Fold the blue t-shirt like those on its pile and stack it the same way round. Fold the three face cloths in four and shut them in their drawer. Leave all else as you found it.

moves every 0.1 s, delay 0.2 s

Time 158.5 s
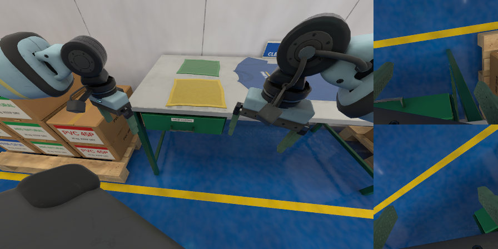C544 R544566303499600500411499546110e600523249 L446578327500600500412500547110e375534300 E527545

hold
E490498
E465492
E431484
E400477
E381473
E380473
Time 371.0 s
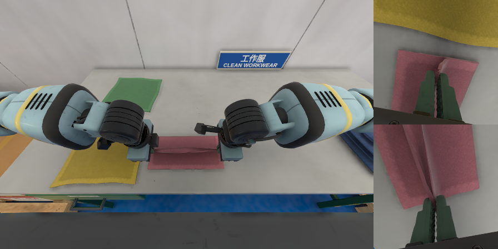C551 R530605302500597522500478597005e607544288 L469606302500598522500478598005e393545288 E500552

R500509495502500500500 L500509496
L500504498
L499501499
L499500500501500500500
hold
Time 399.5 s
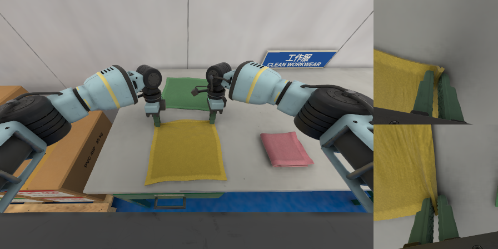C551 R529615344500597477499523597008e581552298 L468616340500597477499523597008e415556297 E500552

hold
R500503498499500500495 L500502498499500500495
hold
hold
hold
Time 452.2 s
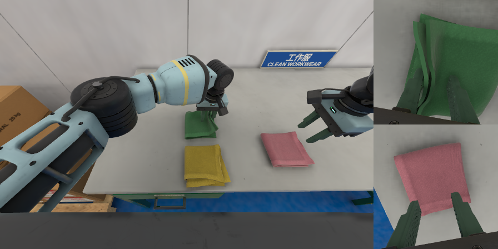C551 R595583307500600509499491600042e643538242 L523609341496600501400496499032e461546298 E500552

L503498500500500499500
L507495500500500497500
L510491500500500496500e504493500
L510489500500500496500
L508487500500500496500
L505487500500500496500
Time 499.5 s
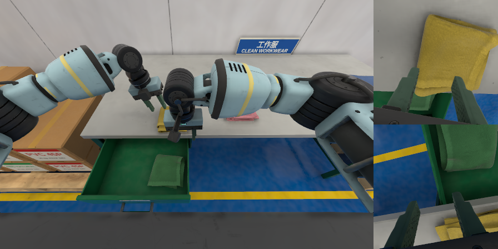C551 R501599314506600500400506500045e573545300 L471598348526596500596474500045e403548294 E500552

R532495521
R532496521500500498500
R530496521500500497500
R528497522500500497500
R526499522500500497500
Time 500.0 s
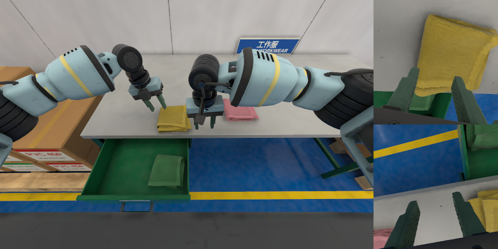C551 R519596325511599500401511500045e585542298 L471598348526596500596474500045e403548294 E500552

R525500522500500497500
R524500522500500497500
R523500524500500497500
R522500525500500496500
R521500527500500496500
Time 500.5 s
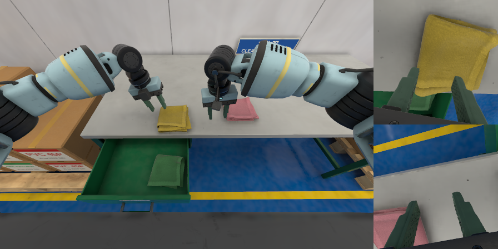C551 R533596337516599500401516499045e591541296 L471598348526596500596474500045e403548294 E500552

R520500528500500497500
R520501529501500497500
R520501529501500497500
R518501528500500497500
R514502525500500497500
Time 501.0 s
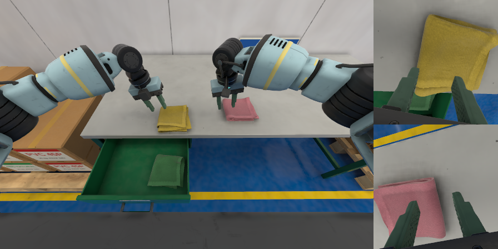C551 R544596352522598500402522500045e588540297 L471598348526597500597474500045e403548294 E500552

R511502521501500497500 L500500500
R508502516501500498500
R505501508
R502500502
hold
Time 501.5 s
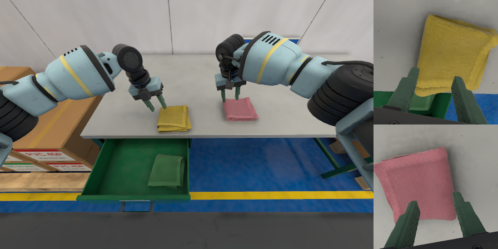C551 R551597363526597500403526500045e581540299 L471598348526596500596474500045e403548294 E500552

hold
R499503501 L500503501
R499506501 L500506501
R499509501 L499509501
R499511501 L499511502
R499513501 L499513502
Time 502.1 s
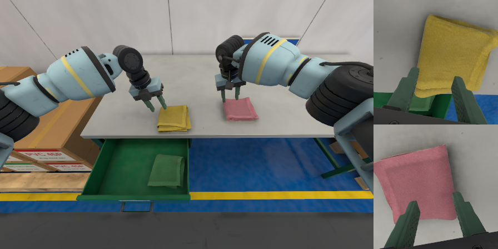C551 R551598363526596500404526500045e580541299 L471599348526596500596474500045e403549294 E500552

R499514502 L499514502
R500515501 L499515502
R500515501 L500515501
R500515500 L500515500
R500514500 L500514500
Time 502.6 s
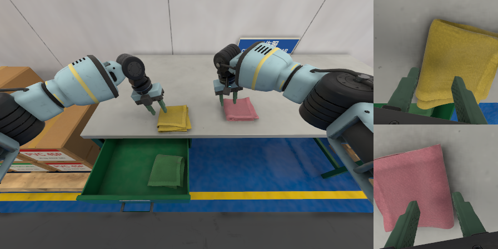C551 R550606364526596500404526500045e579545299 L471607350526596500596474500045e404553293 E500552

R500513500 L500513501
R500512500 L500512500
R500510500 L500510500
R500507500 L500507500
R500504500
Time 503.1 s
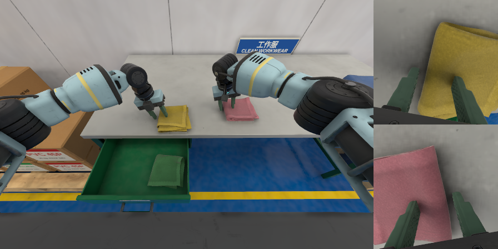C551 R550612364526596500404526500045e578548299 L471614350526597500597474500045e404556293 E500552

hold
hold
R501503500500500499497 L501502500500500498497
R502503500500500497493 L502501500500500497493
R502502500500500496500 L502501500500500497500
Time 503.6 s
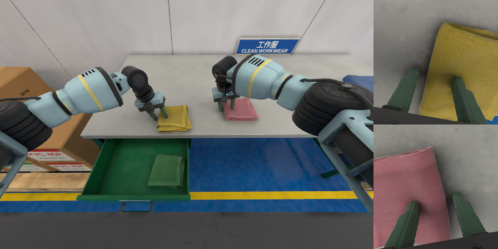C551 R550614364526597500403526500044e578549299 L471615350526596500596474500043e404557293 E500552

R503502500499500496496 L503501501500500497496e498499499
R503502500499500496500 L503501501500500496500
R504502501500500496495 L502501501500500496495
R504502501500500495500 L502501500500500495500
R504502501500500494495 L502500500500500495496
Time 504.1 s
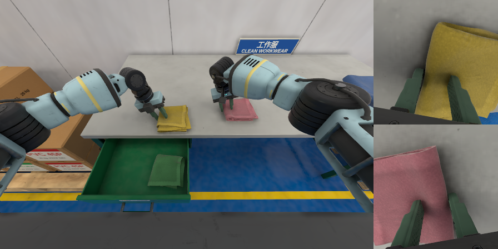C551 R551614364533595500405533500030e575549300 L472615350533594500594467500030e403557292 E500552

R504502500500500494500 L503501500500500495500
R504502500500500496496 L503501501500500496495
R504503500500500497500 L503502501
R504503501500500499495 L503502501500500499496
hold
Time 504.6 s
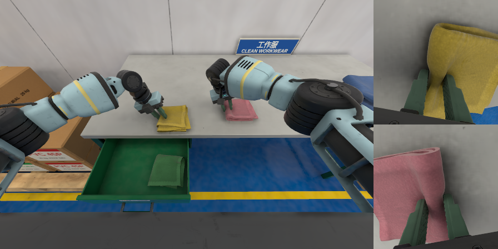C551 R552614364540592500408540499022e572549300 L473615350540592500592460500021e401560291 E500552

R504503500 L502502500
hold
R502503500500500500490 L501502500500500500491
R502503500500500500490 L501502500499500500491
R500503500499500500493 L501502500499500500494
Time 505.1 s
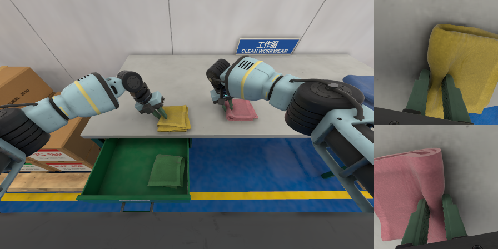C551 R553614364541591500409541500015e573549300 L474615350541591500591459500013e402560291 E500552

R500504500499500500493 L501502501500500501494
R499504500500500500493 L500504501500500501495
R500504500500500501493 L500504501500500500495
R499504500499500501494 L500504501500500500495
R499504500499500501494
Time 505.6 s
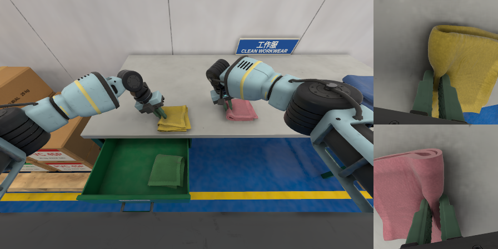C551 R554614364542591501409542500012e572549300 L474615350541591500591459500009e402560291 E500552

R499504500500500501494
hold
hold
R500500500499499503500 L501501501500500502500
R501496500499499504500 L503497500500500503500
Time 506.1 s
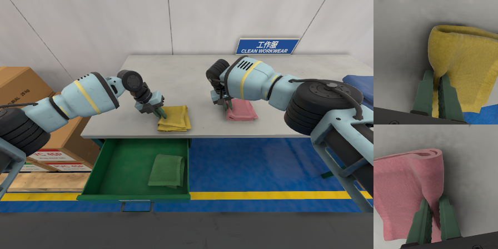C551 R554614364542591501409542500011e572549300 L474615350541591500591459500009e402560291 E500552

R503492501499500505500 L505492500500500505500
R504487500500500506500 L506486500500500505500
R505483500500500507500 L507482500500500506500
R505480500500500507500 L506480500500500506500
R504479500500500507500 L504480500500500506500
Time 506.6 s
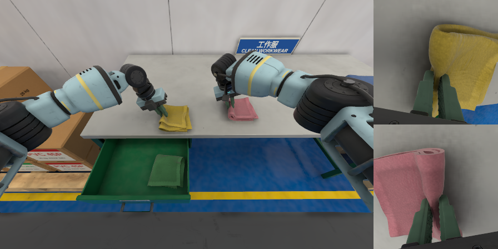C551 R555609364535594500406535500011e577547299 L476610349535594500594465500008e404557293 E500552

R504480500500500507500 L501480500499499506500e508482506
R503480500500500507500 L500480500499497507500
R503480500500500507500 L499479500499495507500
R503480499499500507500 L498480499499494507500
R502479499499500507500 L498480499499493507500
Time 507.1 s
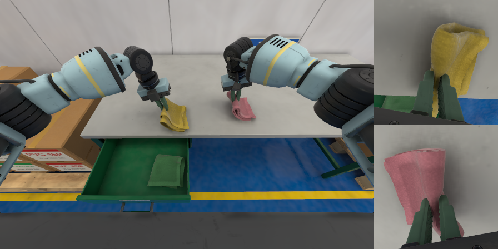C551 R557598364523597500403523499011e585541298 L477599350523597500597477503008e409548296 E500552

R502479498500500507500 L497479499499493507500
R502480498500501507500 L497479499499493507500
R502479498500501507500 L497479498499493507500
R501479497500500507500 L496479497499493507500
R501481497500500507500 L495481498499494506500
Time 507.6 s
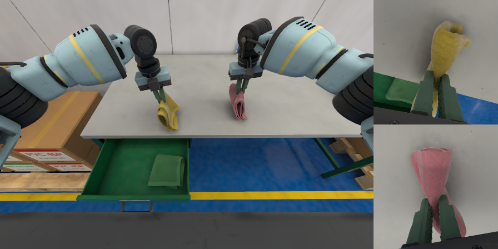C551 R559587363511599500401511500010e591537296 L476588349511599501598489515008e412541298 E500552

R500483498500500506500 L496483498499495506500
R500486498500500505500 L497486498499495505500e505486500
R500490498500500503500 L498490498499496503500
R500495499500500502500 L498494500500498502500
L499498500
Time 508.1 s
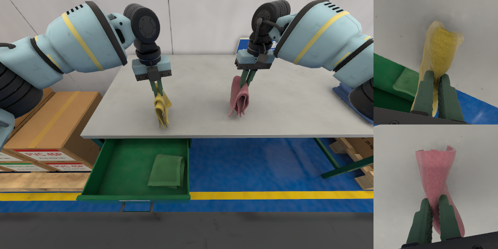C551 R559577362501600500400501500010e596533294 L474578348501600500597499526008e415532298 E500552

hold
R500500500
hold
hold
hold
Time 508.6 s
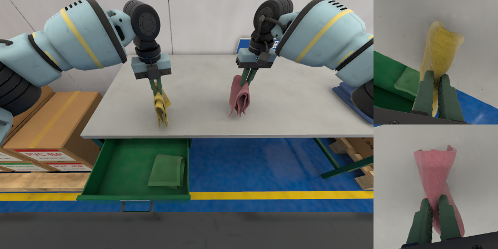C551 R559577362500600500400500500010e596533294 L474578348500600500597500526008e416532298 E500552

hold
hold
hold
hold
hold
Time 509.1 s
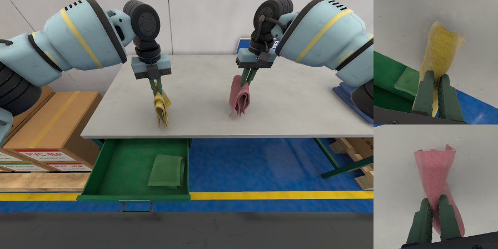C551 R559577362500600500400500500010e596533294 L474578348500600500597500526008e416532298 E500552

hold
hold
hold
hold
hold
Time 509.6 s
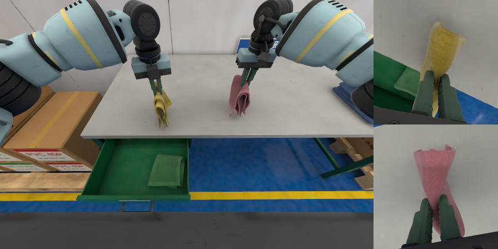C551 R559577362500600500400500500010e596533294 L474578348500600500597500526008e416532298 E500552

hold
hold
hold
hold
hold
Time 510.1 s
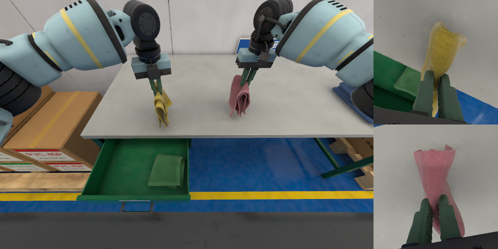C551 R559577362500600500400500500010e596533294 L474578348500600500597500526008e416532298 E500552

hold
hold
hold
hold
hold
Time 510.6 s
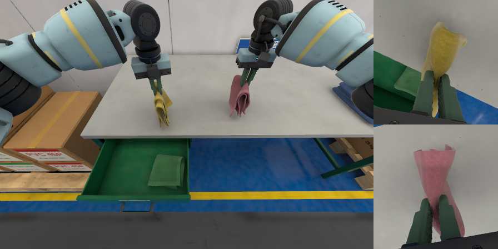C551 R559577362500600500400500500010e596533294 L474578348500600500597500526008e416532298 E500552

hold
hold
hold
hold
hold
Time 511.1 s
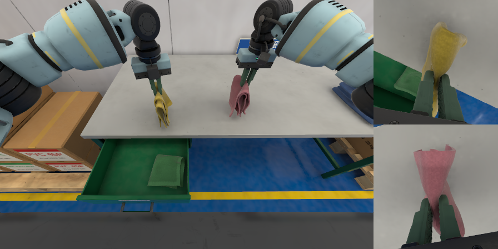C551 R559577362500600500400500500010e596533294 L474578348500600500597500526008e416532298 E500552

hold
hold
hold
hold
hold
R499500498 L496500499500496500500
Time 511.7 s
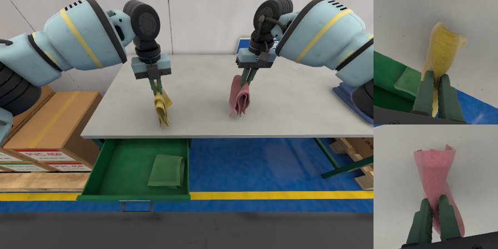C551 R559577362500600500400500500010e596533294 L474578348500600500597500526008e416532298 E500552

R497500496 L492500497500493500500
R496499493 L489499495499490500500
R495499491 L486499494499488500500
R495499489 L483499493500486500500
R494500488 L482499492500484500500
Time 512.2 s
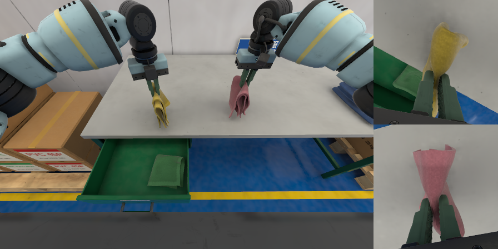C551 R558577360500600500400500500010e597533293 L471578347500600500594500534008e413532297 E500552

R493500488 L482498492500484500500
R493500489 L482499492499484500500
R493499489 L482499492499484500500
R494500488 L482500492500484500500
R494500488 L482499491500484501500e481497489
